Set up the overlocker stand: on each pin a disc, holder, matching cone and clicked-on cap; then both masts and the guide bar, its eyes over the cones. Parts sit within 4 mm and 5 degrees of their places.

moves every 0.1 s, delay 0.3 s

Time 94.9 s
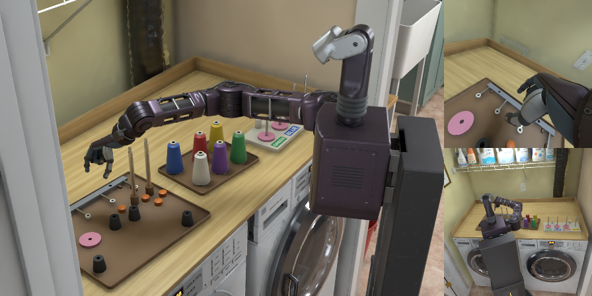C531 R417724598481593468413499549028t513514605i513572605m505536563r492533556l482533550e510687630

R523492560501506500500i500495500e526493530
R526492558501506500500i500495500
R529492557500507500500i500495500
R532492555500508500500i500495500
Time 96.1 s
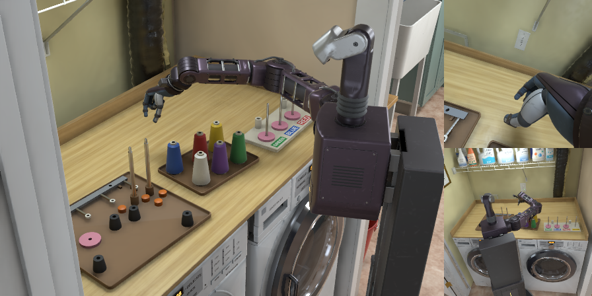C531 R449717662471593477437499578022t513511605i513554606m505536563r492533556l482533550e547683660

R554496536500519500500i501494500
R554496535500519500500i501494500
R554497534500518500500t500508499i501494498r500500499
R554497535500517499500t500515498i502489495m500500498r500500498l500500499
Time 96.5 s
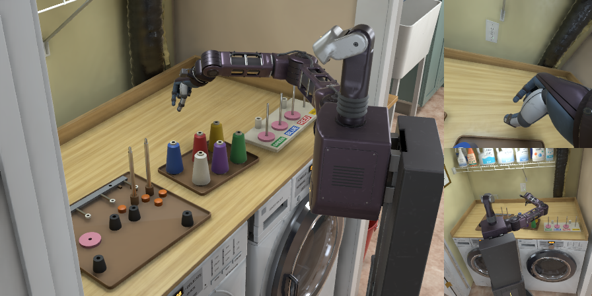C531 R466715676466593484455499589019t513511605i513548606m505536563r492533556l482533550e559681663

R554498535500516499500t500507500i500499500m500501500r500501500l501500500
R554498535500515499500t499505501i499505502m500500501r500500501l500500501
R553499534500514500500t500503501m500500501r500500501
R553499535500512500500t500505500
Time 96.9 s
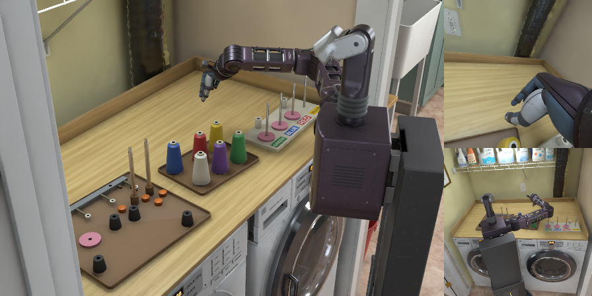C531 R488714692463593493480499598003t513520604i516535603m505536562r492534555l482533549e579678664

R554500535501511500500t500507500i500501500
R554500535501511499500t500507500e530496492
R554500535500512499500t500506500
R554500535500514500500t500506500
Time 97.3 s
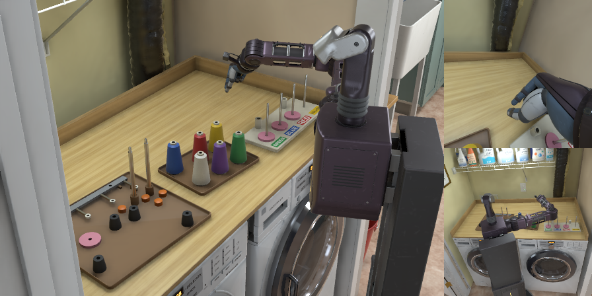C531 R508714705462593499497499600003t513524605i514542605m505537563r492534556l482533550e593675662

R554501534500515500500t500506500
R554501534501516500500t500506500
R553502534500517500500t500504499i500498500
R553502534500517500500t501509496i502491497m500500498r500500498l501500498
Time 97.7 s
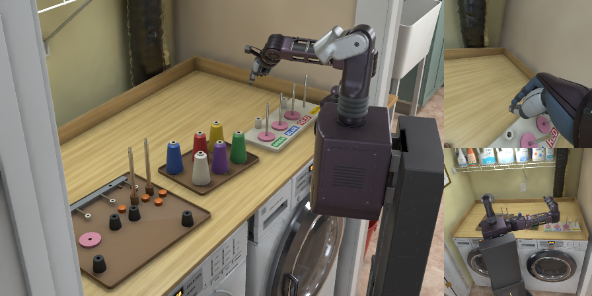C531 R529714719463593506513499599000t513531605i514542605m505537563r492534556l482533550e602673659

R553503534500517499500t500505498i501494498m500500497r500500497
R553503534501516499500l501500498
R552503533501515499500m500500497r500500498l500500498e499504500
R549503530501513500500r500501498e496506503
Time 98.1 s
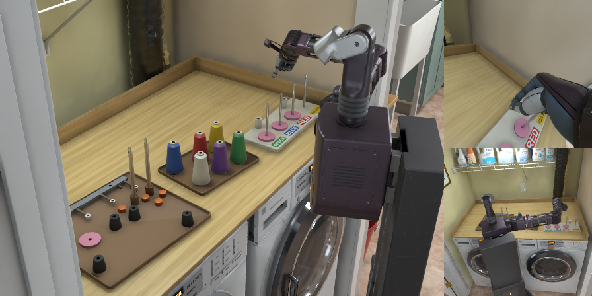C531 R549715733465593513534500594000t513534604i515542605m505537562r492534555l482533549e606672657

R540504525500510500500m500500498
R528507517500507500500l500501499
R514507509500504499500
R505504503501502499500
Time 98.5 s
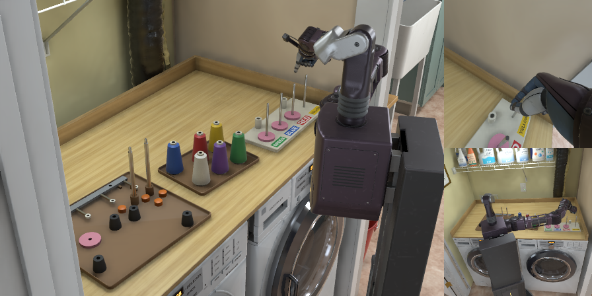C531 R568717746468593520550499586000t512534605i514542605m505537558r492534552l482533547e606674658

Rt501504498
hold
Ri501496498
Ri501496499
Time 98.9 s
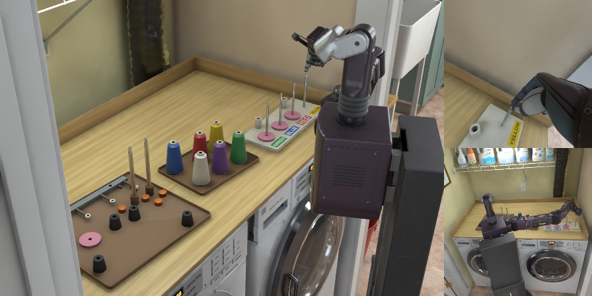C531 R574719750469593521555499584000t512534605i514542605m505537558r492535551l482534546e604674658

Ri501497499
R497500498
hold
R497500497t500505499i500498499
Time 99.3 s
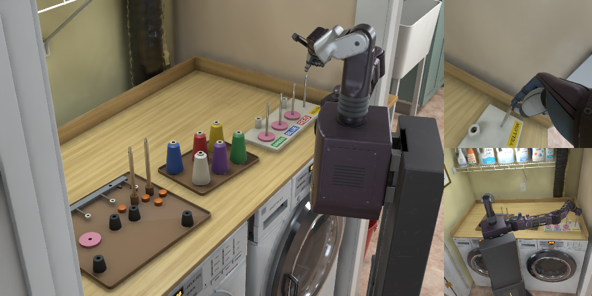C531 R574719750470593522555499584000t513533604i515543605m505537558r492535551l482534546e604674658

hold
Rt500505499i500500499m500500501
R499499499t501504499i500501500r500500501l500500501
Rm500500502l500499501
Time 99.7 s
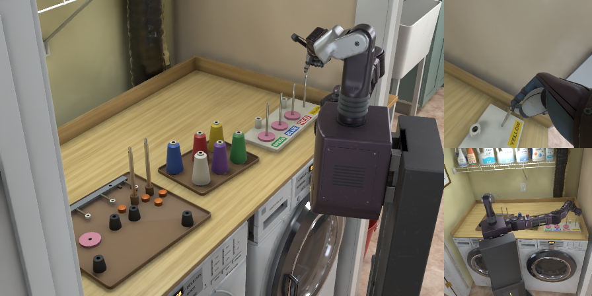C531 R574719749470593522555499584000t512532605i515540605m505537557r492535551l482534546e605674658

Ri500501500r500500502l500499502
Rt500504499i500501500m500500502
hold
hold
Ri500501500
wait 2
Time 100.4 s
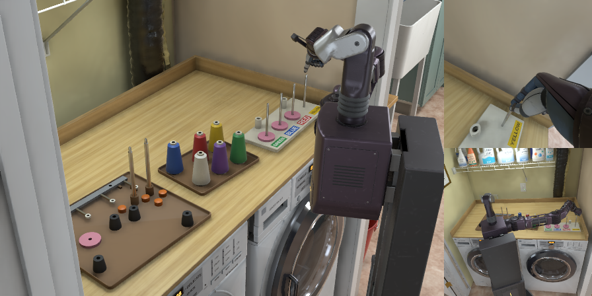C531 R574719749470593522555499584000t512532605i515541605m505537560r492534554l482533548e604674658

hold
Ri500501500r500499501
hold
hold
Rt500503499
hold
hold
hold
hold
hold
hold
hold
Rr500500499
hold
Rt501504499
hold
hold
hold
hold
hold
Ri500501500
hold
Rt500503499
hold
hold
hold
Rt500504499i500501500
hold
hold
hold
hold
hold
hold
hold
hold
hold
hold
hold
hold
hold
hold
hold
hold
hold
Rt500503499
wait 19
Rt501504499
hold
hold
hold
hold
hold
hold
hold
hold
hold
hold
hold
hold
hold
Rt500503499
hold
hold
hold
hold
Ri500501500
Rm500500499r500501500
hold
hold
hold
hold
hold
hold
hold
hold
hold
hold
hold
hold
hold
hold
hold
hold
hold
Rt501504499
hold
hold
hold
hold
hold
hold
hold
hold
hold
hold
hold
hold
hold
hold
hold
Rt500503499
hold
hold
hold
Ri500501500
hold
hold
hold
R497491497i500502500
R493484494500499500500t500494500i499511502m500500501
R482487487500496500500t500476501i498529503m500500502r500499501l500500501
R470496480500492500500t500465500i498540501m500500503r500500502
R458504473500488500500m500500502
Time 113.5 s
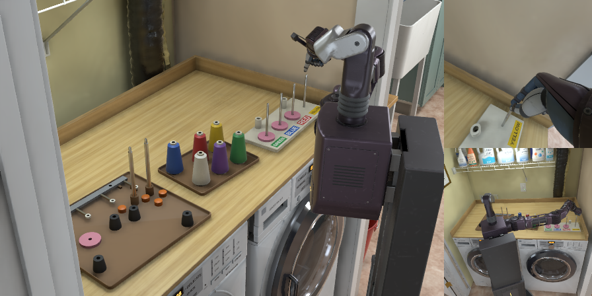C531 R573716749469593521554499584000t512531604i515542605m505537560r492534553l482533548e605674658

R451508469500485500500r500500501l501500501
R447509467500482500500
R446509466499480500500t501499500i500501499
R447508466499479500500
